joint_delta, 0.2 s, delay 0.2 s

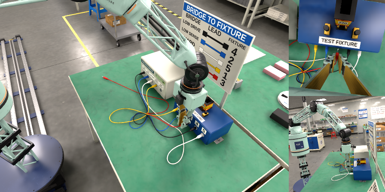R joints -24 75 59 0 46 -34, 952 406 63, 0 0 -100, 84 -54 0, 11. Torso joints 321. Base. Camera 1057 -214 841, -32 63 -71, 89 46 1

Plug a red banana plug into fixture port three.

R495513465499522506489 B500500500
